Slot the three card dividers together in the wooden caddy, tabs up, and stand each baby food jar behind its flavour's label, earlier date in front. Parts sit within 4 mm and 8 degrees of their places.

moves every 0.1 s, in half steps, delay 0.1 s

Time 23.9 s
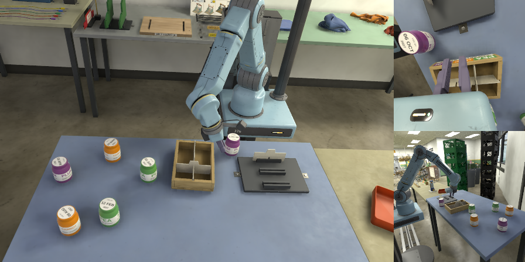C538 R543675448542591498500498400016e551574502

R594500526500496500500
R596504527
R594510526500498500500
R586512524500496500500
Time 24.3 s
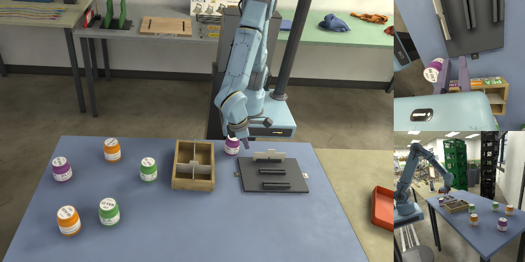C538 R565676453542591499501498400016e560570506

R574512521
R553510516
R536508510
R519504504
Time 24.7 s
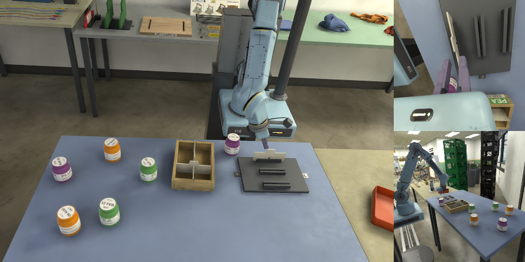C538 R579678457542591499503498400016e565569507

hold
hold
hold
R499520502502498501500
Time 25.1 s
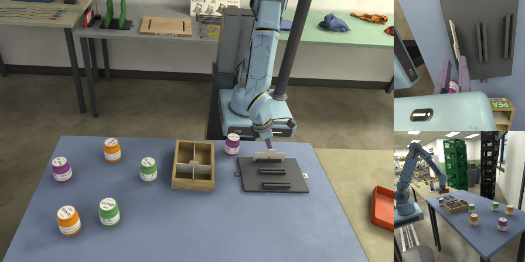C538 R581679458542591499503498400016e565569507

R498540503
R498544503500498500500
R500536504
R501520503
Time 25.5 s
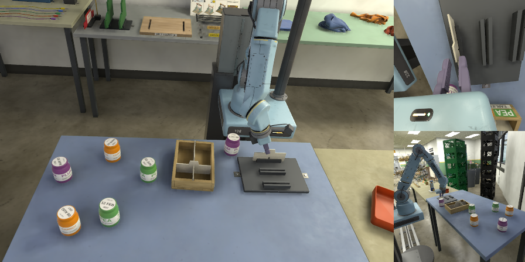C538 R580687458541591500505498400016e563572500

hold
hold
hold
R499500502500500500484
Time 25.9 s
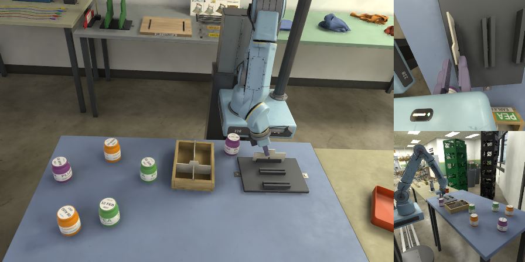C538 R580688458541591500504498400016e563573500

hold
hold
hold
hold
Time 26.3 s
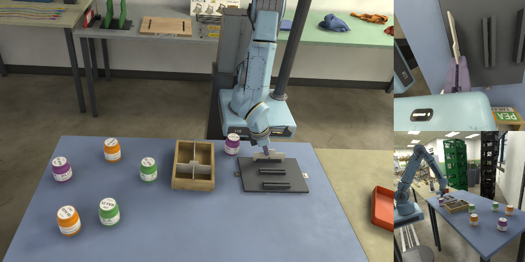C538 R580688459541591500504498400002e563572500

hold
hold
R500476500
R493452500
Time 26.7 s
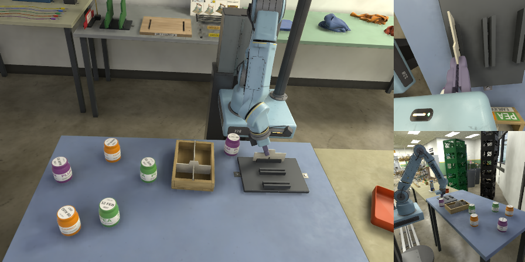C538 R580686459541591500504499400002e564572502

R462444498500502500500
R427448493
R407456491500502500500
R402460492500504500500
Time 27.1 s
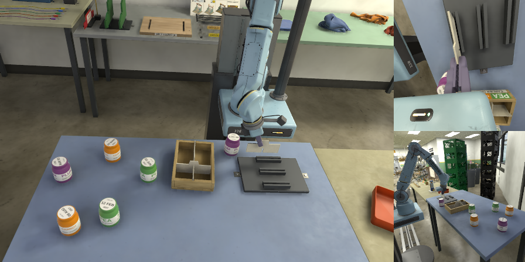C538 R567674458541591500503498400002e561568509

R399470493500504500500
R397478492e457506502
R396488491500502500500
R395496492500504500500
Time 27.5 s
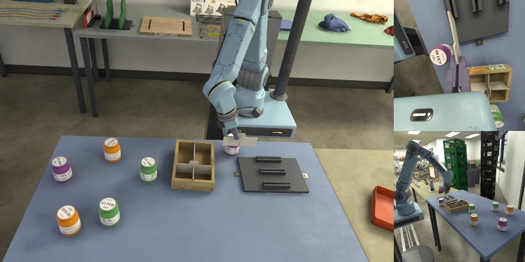C538 R544669457541591499501498400002e552569510

R395502492500504500500
R393506491499504502500
R402510492
R415512493500502500500
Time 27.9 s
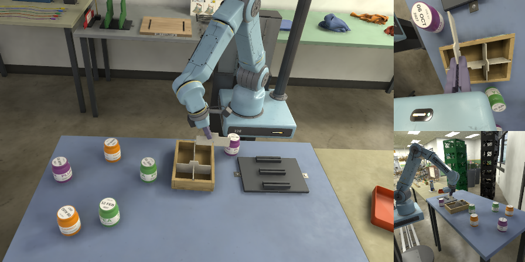C538 R521670456541591497498498400002e541575506

R436512494500502500500
R458508496
R479504499
R493502500500502500500
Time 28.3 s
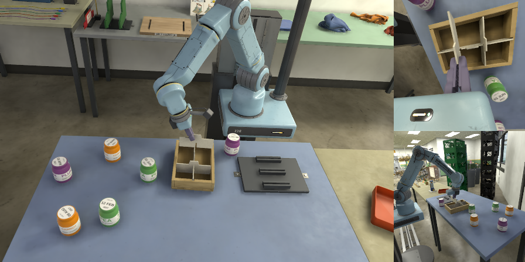C538 R511672455541591497498498400002e535579504

hold
hold
R503514499
R503528499
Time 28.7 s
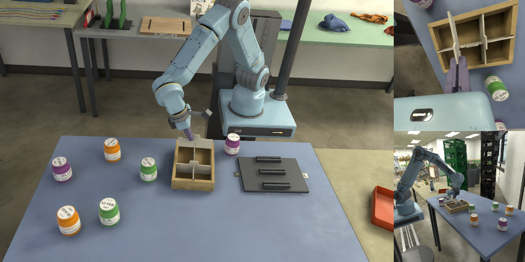C538 R511673455541591497497498400002e535579503

R501534498
R500532500
R500528500
R500522500
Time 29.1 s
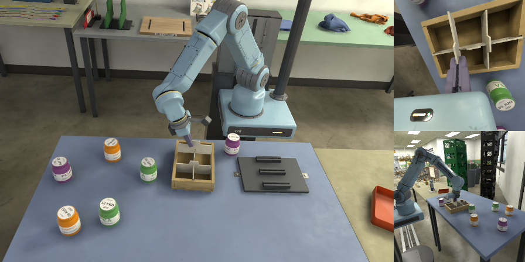C538 R511679455541591497497498400002e533582501

R500514500
hold
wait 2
R502506501
R502508501499498502500
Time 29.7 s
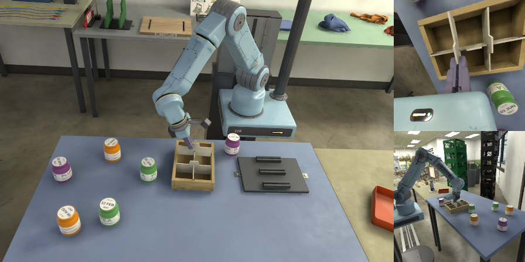C538 R511681455541591497497498400002e533582500

R502512501
R502514501500500500500
R500516500
R500514500
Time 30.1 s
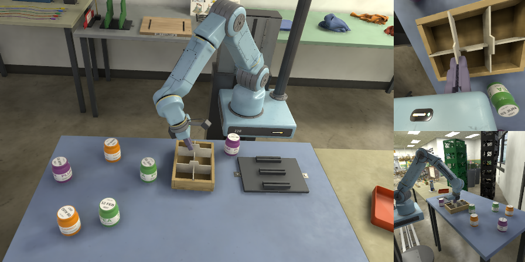C538 R511683455541591496497497400002e532583499

R502514501
R502518501
R502522501
R501516498
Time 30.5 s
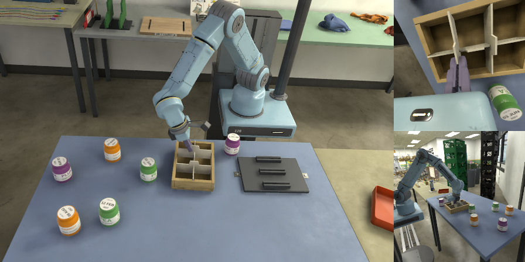C538 R511685455541591496497497400002e531584499

R501516498
R501516498
R502514501
R502510501
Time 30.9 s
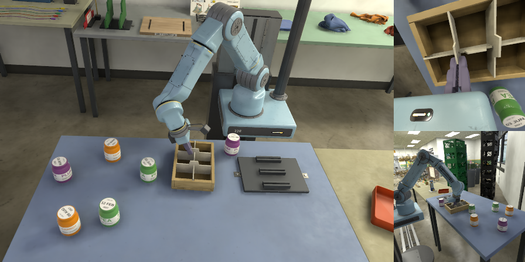C538 R511688455541591497497497400002e530585498

hold
hold
R500500500
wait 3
R500500500500500500510
